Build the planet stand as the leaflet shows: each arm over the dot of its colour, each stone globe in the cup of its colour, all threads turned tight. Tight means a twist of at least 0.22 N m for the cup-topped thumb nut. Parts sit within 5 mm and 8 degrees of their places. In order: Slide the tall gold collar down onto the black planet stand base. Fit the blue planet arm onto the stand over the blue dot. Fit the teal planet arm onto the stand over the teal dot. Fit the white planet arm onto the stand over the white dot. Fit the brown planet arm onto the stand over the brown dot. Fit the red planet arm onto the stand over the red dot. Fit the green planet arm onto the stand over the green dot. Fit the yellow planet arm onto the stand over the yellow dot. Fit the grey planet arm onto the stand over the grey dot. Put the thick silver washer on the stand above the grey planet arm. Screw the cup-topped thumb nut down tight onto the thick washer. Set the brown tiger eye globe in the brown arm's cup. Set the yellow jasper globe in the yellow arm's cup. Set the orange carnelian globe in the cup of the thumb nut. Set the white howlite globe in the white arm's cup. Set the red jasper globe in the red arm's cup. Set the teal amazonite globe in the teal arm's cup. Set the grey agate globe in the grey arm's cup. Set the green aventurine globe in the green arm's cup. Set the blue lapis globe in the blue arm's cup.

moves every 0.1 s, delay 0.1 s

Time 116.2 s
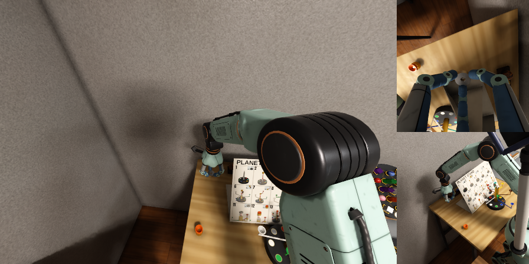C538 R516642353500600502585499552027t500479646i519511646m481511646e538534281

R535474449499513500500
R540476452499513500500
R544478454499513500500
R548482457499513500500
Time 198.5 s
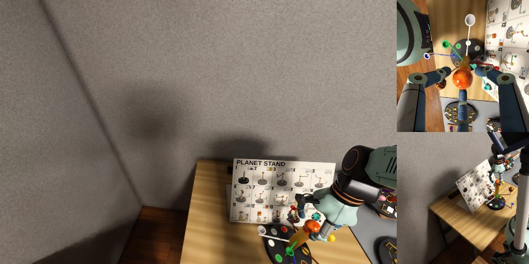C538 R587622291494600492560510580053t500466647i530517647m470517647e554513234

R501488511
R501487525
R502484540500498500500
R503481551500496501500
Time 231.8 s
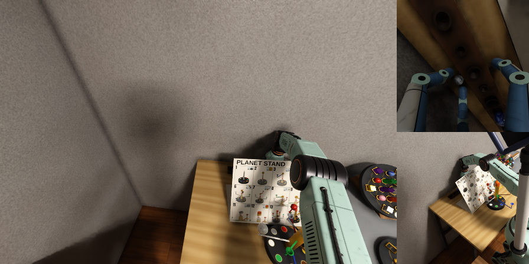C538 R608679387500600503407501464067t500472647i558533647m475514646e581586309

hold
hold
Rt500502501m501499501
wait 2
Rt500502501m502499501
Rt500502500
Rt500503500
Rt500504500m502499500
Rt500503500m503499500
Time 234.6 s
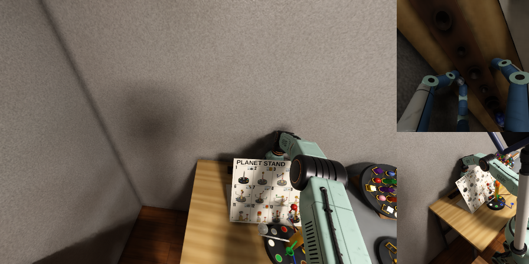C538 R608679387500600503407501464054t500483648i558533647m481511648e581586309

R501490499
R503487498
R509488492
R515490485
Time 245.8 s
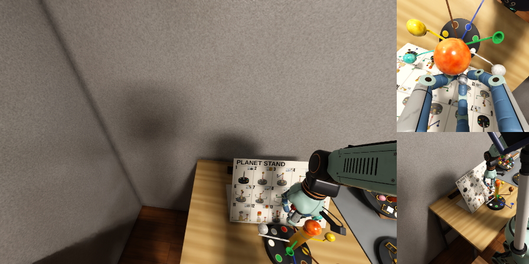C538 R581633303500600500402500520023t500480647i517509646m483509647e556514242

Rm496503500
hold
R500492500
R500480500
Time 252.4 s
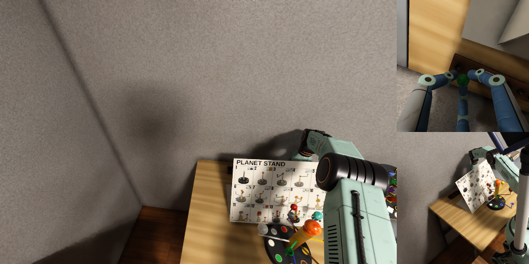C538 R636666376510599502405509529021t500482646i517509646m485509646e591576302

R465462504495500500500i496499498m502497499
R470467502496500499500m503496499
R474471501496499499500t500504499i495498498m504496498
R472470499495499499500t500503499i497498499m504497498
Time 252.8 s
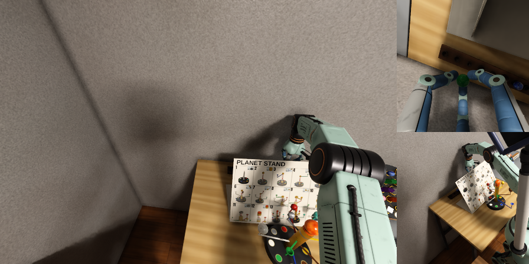C538 R621649377511599496405512528021t500482646i516509646m484509646e582568302

R468465498494499498500i498498499m504498498
R462459495493499498500
R458456491492499499500
R456454485492499499500i496498498m504497498
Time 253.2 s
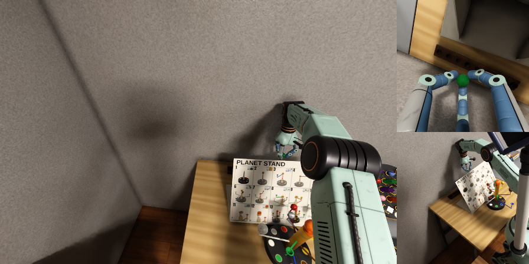C538 R607634376514598488405516526021t500482646i516509646m485509646e574561301

R457455479493499500500t500504498m505497498
R460459470494500501500
R464463461495500502500
R469469452496499503500m505496498
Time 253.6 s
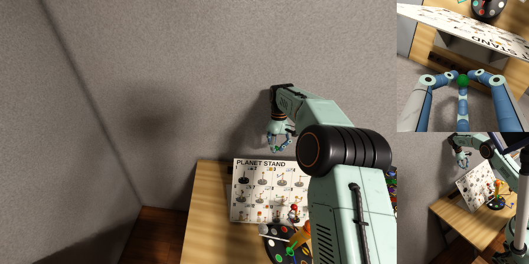C538 R588615367514597478405519523020t500482646i516509646m485509646e564549295

R475476445497499504500
R481485439499500505500
R487493435500500506500
R493500433502499506500
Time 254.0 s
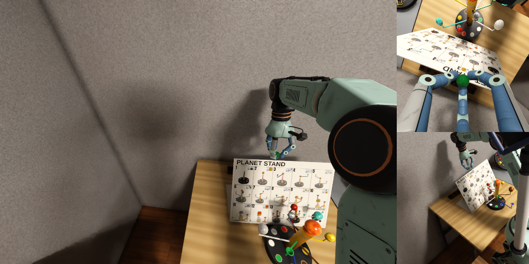C538 R576604344510597476403515521020t500482646i516509646m485509647e559528274

R497505433503499507500
R500510433503500507500
R501514433503500506500
R500517434503500505500
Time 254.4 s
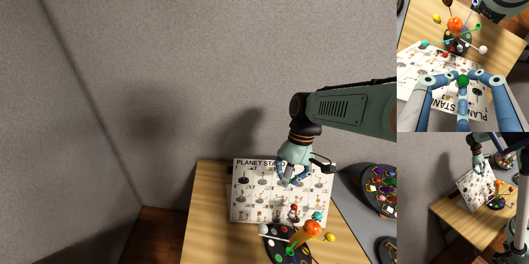C538 R574606315501598480402505521020t500482646i516509646m485509647e556516248

R498520436503501505500
R495524444502501504500
R491527456501500503500
R491527473
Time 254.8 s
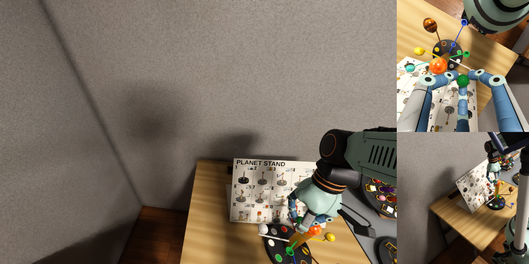C538 R573615288494599486402498521020t500482646i516509646m485509647e551512226

R494525487i497497499
R497518496
hold
Rt500503499i497498499m504497498
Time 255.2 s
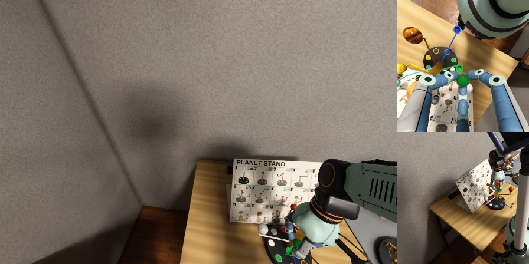C538 R570626281493599486402496521020t500482646i516509646m485509647e550512224

Ri498498499m503498498
hold
R501507500
R503517499
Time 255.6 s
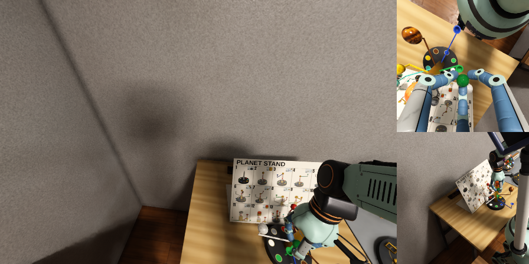C538 R570626281493599485402496521021t500481646i517509646m485509646e550512225

R503522498
R502523499
R501519500
R500513500
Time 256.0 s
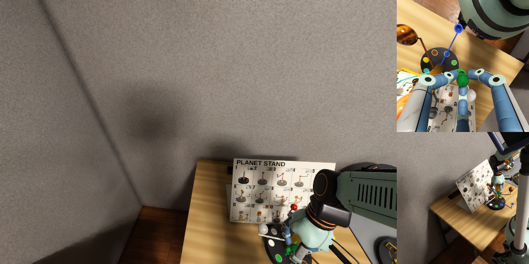C538 R571634280493599485402496521021t500481646i517509646m485509646e553512231

R500506499
hold
R500500500
hold
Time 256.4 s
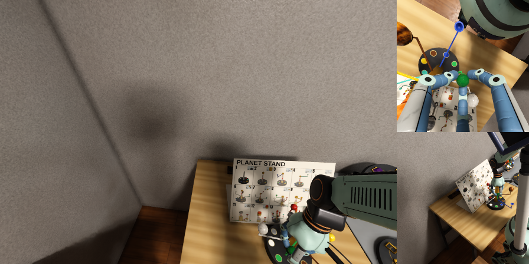C538 R571638280493599485402496521021t500481646i517509646m485509646e554513234

Ri497499499
Rt500501500i499500500m501499500
Rt500499500i501500500m499500500
Rt500498500i502501500m498501500
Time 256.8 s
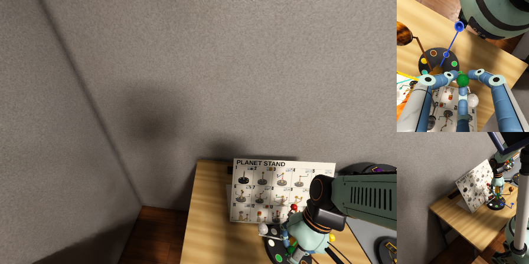C538 R571638280493599485402496521022t500481646i517509646m484509646e554513234

Rt500496500i504502500m496502500
Rt500493500i506504500m493504500
hold
hold
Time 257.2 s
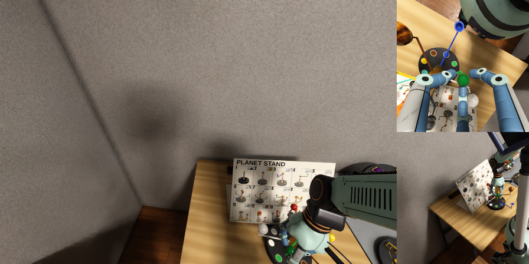C538 R571638280493599485402496521032t500476647i521512646m480512646e554513234

hold
R500492500
R500480500
R500466505501500500500
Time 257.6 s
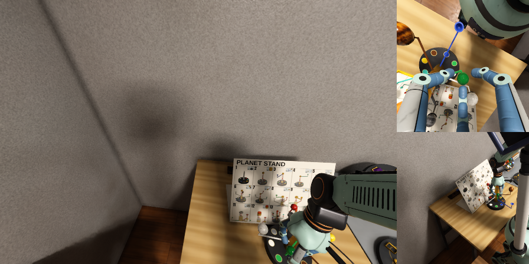C538 R571635280493599486402496521038t500473647i523513646m477513646e553512233

R500454513
R499452526501499501500
R499457541502497501500
R499465553503494502500
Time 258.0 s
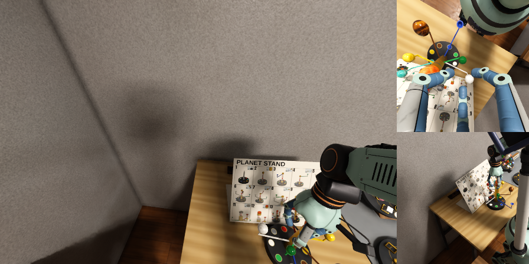C538 R571616289493599488402496520038t500473647i523513646m477513646e550512225

R500474559504492502500
R501482562504491502500
R503488564504490502500
R504493565505489502500
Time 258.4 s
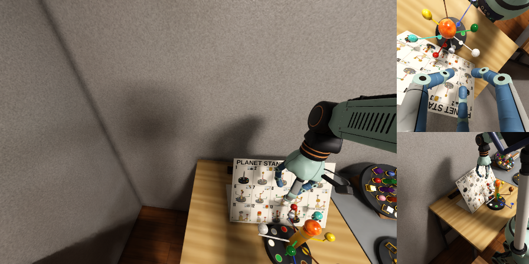C538 R571605314492599492401493507038t500473647i523513646m477513646e554513238

R505496565506489502500
R507500565506489501500
R509504564506489501500
R509511564506488501500
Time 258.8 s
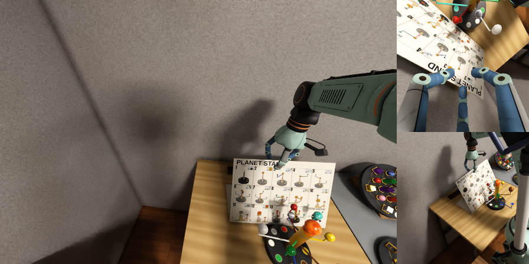C538 R574604342491600497401491490038t500473647i523513646m477513646e559520259

R509518562506488501500
R508529557506488501500
R507541549506488500500
R503552539506489500500
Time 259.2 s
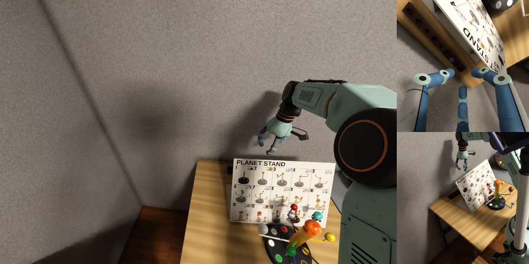C538 R578613367490599502405491472038t500473647i523513646m477513646e564533280

R499558529506489500500
R497562522505489500500
R496564516505490500500
R495563512505491500500
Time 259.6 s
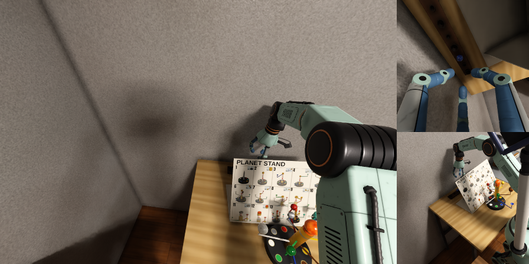C538 R578638379489599507411493456038t500473647i523513646m477513646e567547293

R494559509504492500500
R495550506503494499500
R496535504502496499500
R497520502
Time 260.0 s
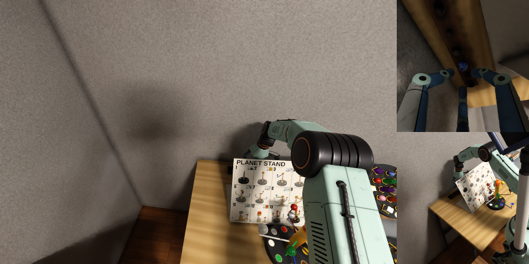C538 R576661383488599510416496446038t500473647i523513646m477513646e567558301

hold
R500502500
hold
hold
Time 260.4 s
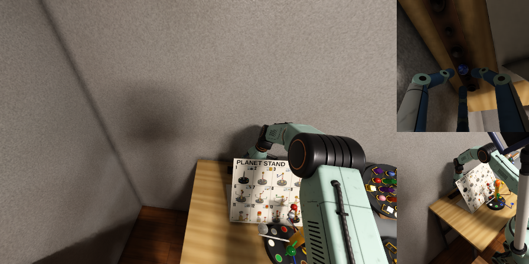C538 R575664384489599511416496445038t500473647i523513646m477513646e567560302

R499505500
R498514501
R497521502
R496524502
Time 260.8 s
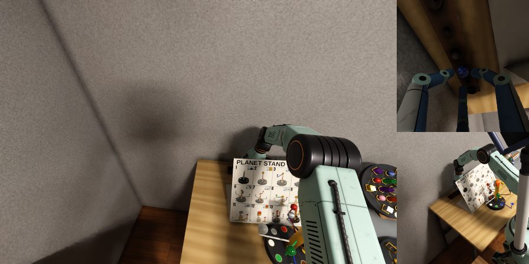C538 R574668384489599511416496445038t500473647i523513646m477513646e567562303

R497519502
R499513501
R500506501
hold
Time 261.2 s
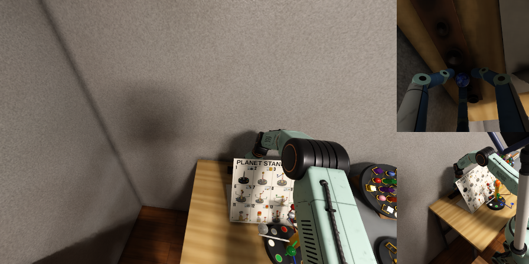C538 R573675385489599511416496445038t500473647i523513646m477513646e567567306

hold
Rt500501500i499500500m501500500
Rt500505500i496498500m504498500
hold
Rt500505500i496498500m504498500
Rt500505500i496498500m504498500
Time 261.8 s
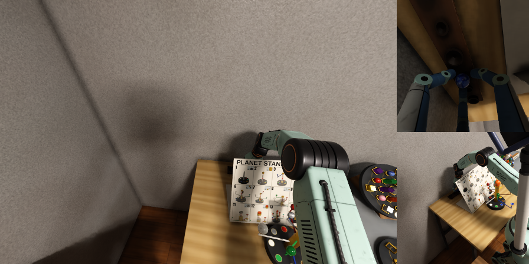C538 R573675385489599511416496445032t500477647i521512646m479512646e567567306

Ri496498500m504498500
Rt500503499i496498499m504497499
Rt500503498i496498498m504497498
Rt500505498i495497498m506496497
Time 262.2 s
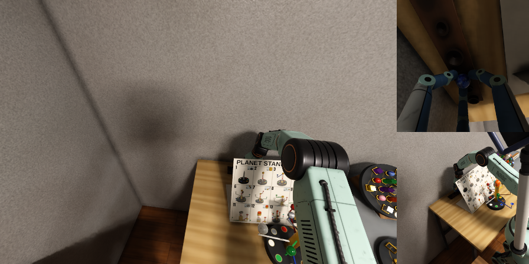C538 R573675385489599511416496445025t500480647i518510647m482511647e567567306

hold
Rm505497498
Rt500504499
hold
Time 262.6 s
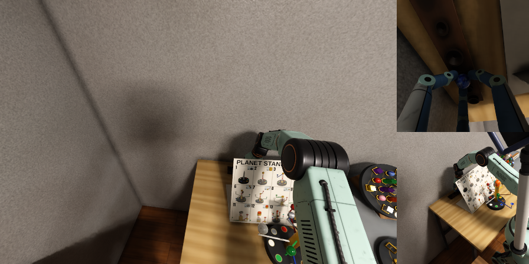C538 R573676385489599511416496445024t500481646i517510646m483510646e567567306

hold
R500492500i496498499
R500480500
R500464499499502500500m504497498
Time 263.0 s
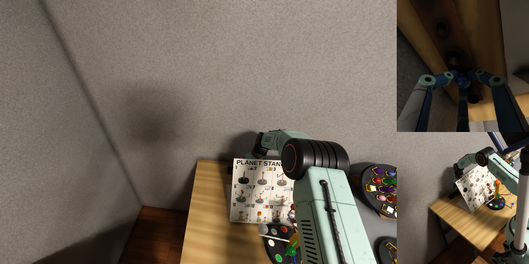C538 R573674385489599511416496445024t500481647i517510646m483510646e567567305

R501449498498506500500
R502440496498510500500
R502438493498512500500
R503439490497514501500m505496498
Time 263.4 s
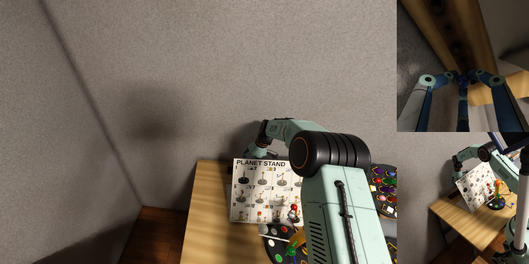C538 R574654384489599510412495453024t500481647i517510647m483511646e566556300

R505439486496515501500i495497497
R507442480496516500500
R508444475497516499500t500505498
R509448467497516500500m506496498
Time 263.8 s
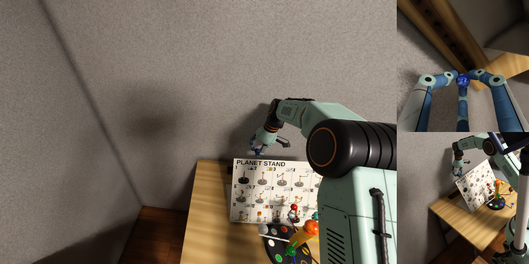C538 R576628377491599508404493474023t500481647i517510646m482510646e565543290

R512456459496517500500
R516468452496517500500
R518481446497516499500
R519495442497515499500
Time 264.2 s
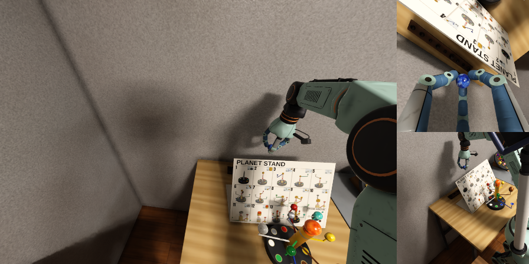C538 R581608360493600507400493499023t500481647i517510646m483510647e564529274

R519508441497515500500
R518517444497514500500
R516522449498511499500
R512520460499508499500
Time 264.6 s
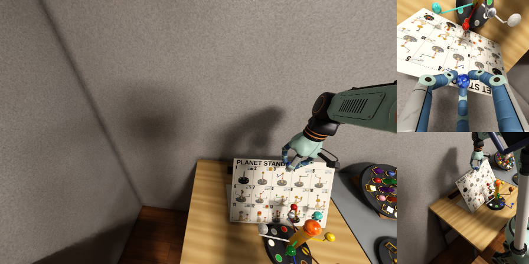C538 R589610335494600505403493522023t500481647i517510646m483510647e562519256

R508515472499505500500
R505509485
R502503495t500503498i497498499m505497497
R500500499499500500500
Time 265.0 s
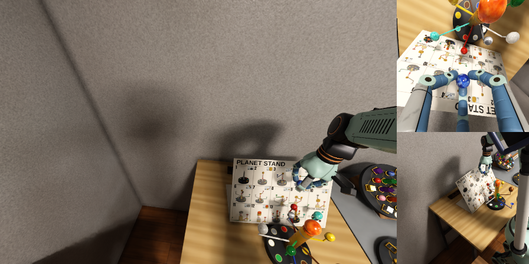C538 R593617322495600505405494530023t500481647i517510646m483510647e561516249

Rm505497498
Rt500504499i497498499m504497498
B497502500
B490508500
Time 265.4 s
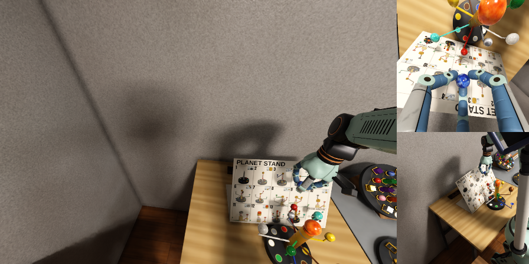C538 R593617322495600504405494530024t500481646i517510646m483510646e561516249

B480517500
B471524500
B465529499
B463531499
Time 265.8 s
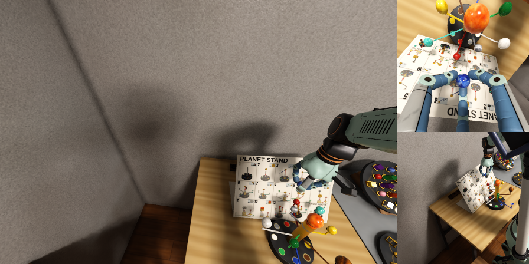C538 R593617321495600504405494530024t500481647i517510646m483510646e561517249

B464529500
B467526500
Ri496497498m505497498 B475521500
B484514500
